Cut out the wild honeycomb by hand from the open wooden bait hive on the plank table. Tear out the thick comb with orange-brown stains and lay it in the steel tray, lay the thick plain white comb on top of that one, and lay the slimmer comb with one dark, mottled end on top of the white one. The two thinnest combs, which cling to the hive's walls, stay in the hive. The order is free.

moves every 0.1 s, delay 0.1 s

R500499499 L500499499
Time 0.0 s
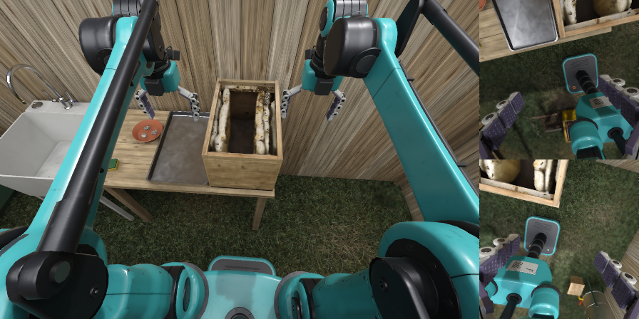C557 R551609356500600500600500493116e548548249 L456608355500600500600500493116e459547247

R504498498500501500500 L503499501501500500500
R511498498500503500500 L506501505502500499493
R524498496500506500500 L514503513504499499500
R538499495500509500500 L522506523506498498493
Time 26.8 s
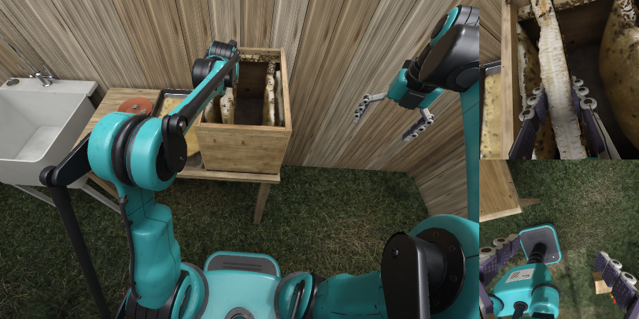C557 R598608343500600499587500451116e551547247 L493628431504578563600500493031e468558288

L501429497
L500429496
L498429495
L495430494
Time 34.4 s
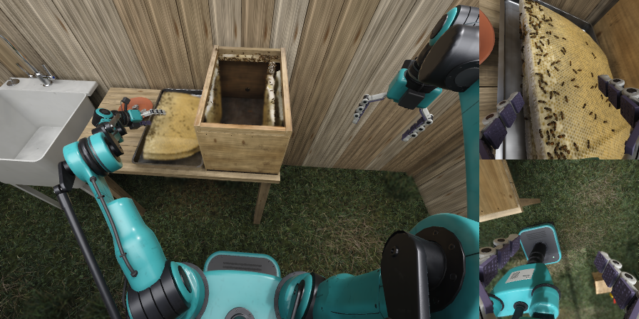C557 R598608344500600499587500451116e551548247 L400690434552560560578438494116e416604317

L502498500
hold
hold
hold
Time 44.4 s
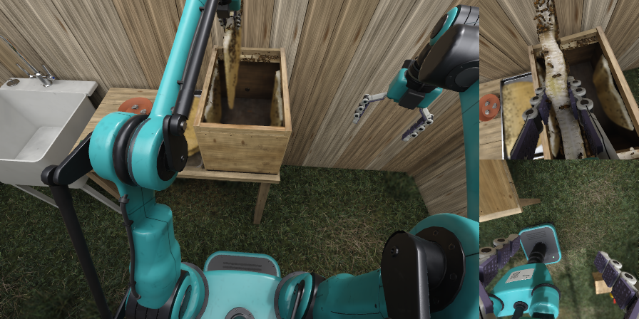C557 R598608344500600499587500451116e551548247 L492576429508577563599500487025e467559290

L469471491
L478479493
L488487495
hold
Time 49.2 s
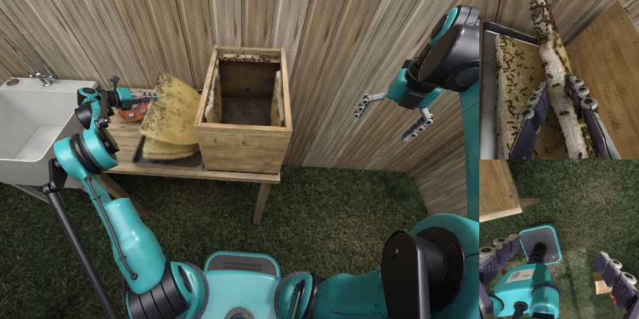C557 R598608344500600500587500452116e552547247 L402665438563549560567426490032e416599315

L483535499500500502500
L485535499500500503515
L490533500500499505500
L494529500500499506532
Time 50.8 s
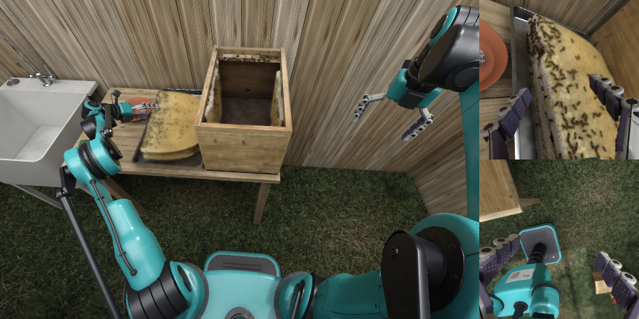C557 R598608344500600499587500451116e552548247 L393683438555558560576435493096e413609317

hold
hold
hold
L503497499
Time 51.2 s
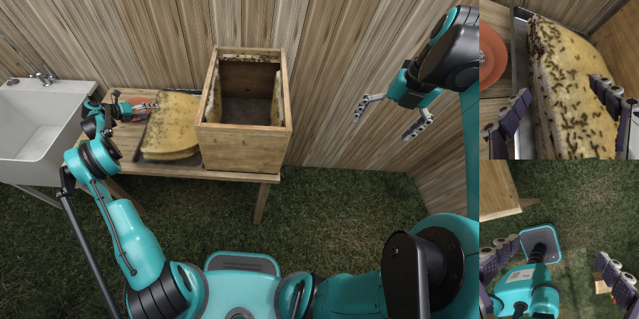C557 R598608344500600500587500451116e551548247 L393683438555558560576435493096e413608317

hold
hold
hold
hold
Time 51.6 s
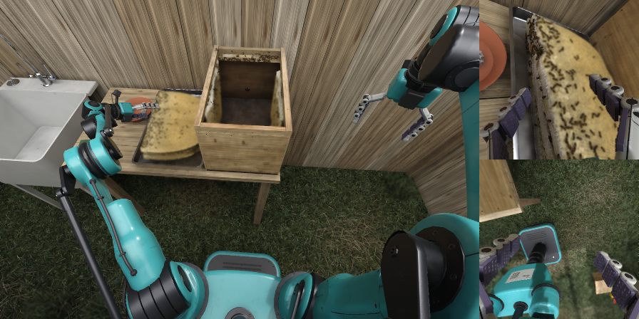C557 R598608344500600500587500451116e551548247 L393682438555558560576435493096e413608317

L501494498500500500503
L502488496500500500512
L504479491
L506470487500500501518
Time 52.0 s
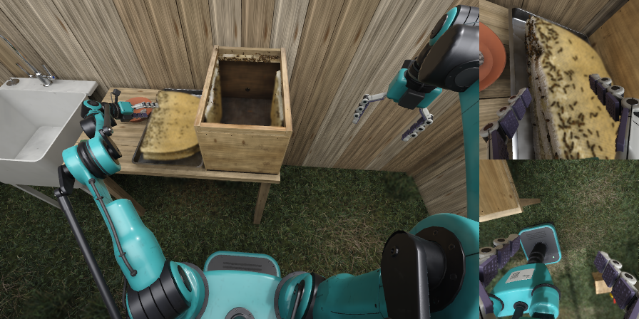C557 R598608344500600499587500451116e552547247 L394680437555558560576435493108e413605316

L507461480500500502500
L509455475500500503500
L510451469500499506500
L512449465500499508500
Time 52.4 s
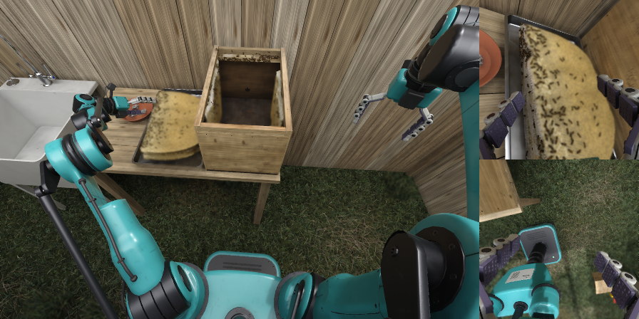C557 R598608344500600499587500451116e552548247 L396666430552560561578438493114e418589309

L513448462500500509500
L513449461500500509500
L512453463501500509500
L511458467501500508500
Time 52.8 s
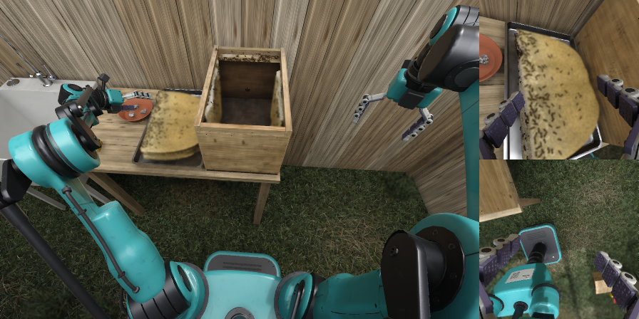C557 R598608344500600499587500451116e551548248 L400649417545565561585447494114e426570296

L509468475500500506500
L506477483500500504500
hold
L501494496
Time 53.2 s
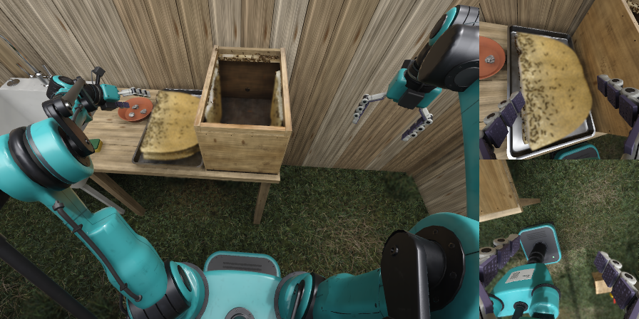C557 R598608344500600499587500451116e551548248 L402640411541568562588453494114e432562289

L501497498
hold
hold
hold
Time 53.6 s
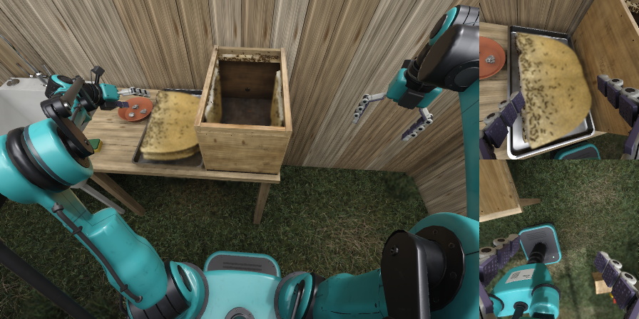C557 R598608344500600499587500451116e551548248 L402640410541567562588453494114e432562288

hold
hold
hold
hold
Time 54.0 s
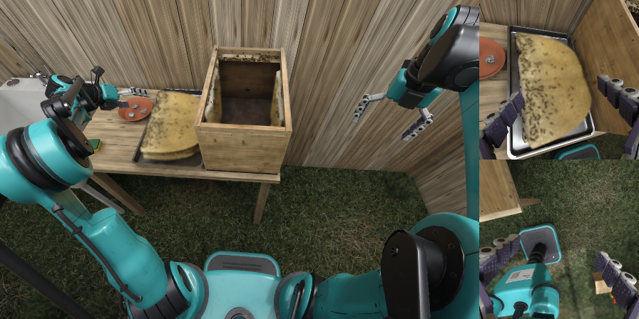C557 R598608344500600500587500451116e551548248 L402640410541567562588453494114e432562288

hold
hold
hold
hold
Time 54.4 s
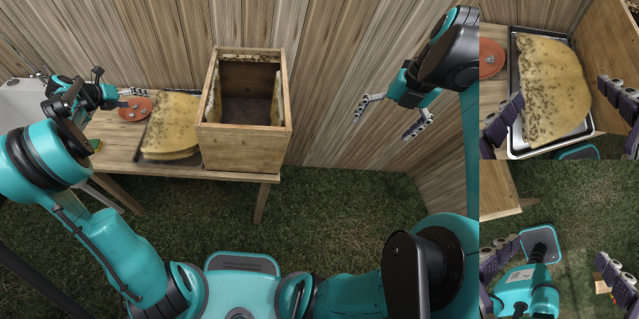C557 R598608344500600500587500451116e551548248 L402640410541567562588453494114e432562288

hold
hold
hold
hold
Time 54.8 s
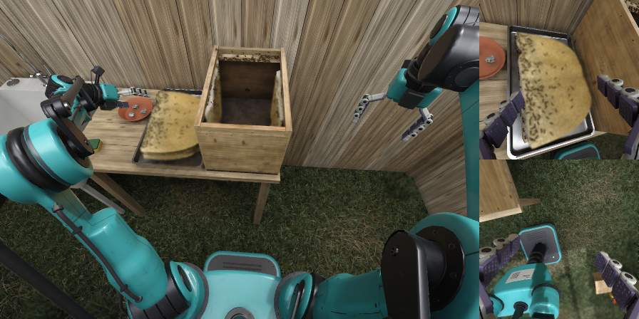C557 R598608344500600500587500451116e551548248 L402640410541567562588453494114e432562288

done
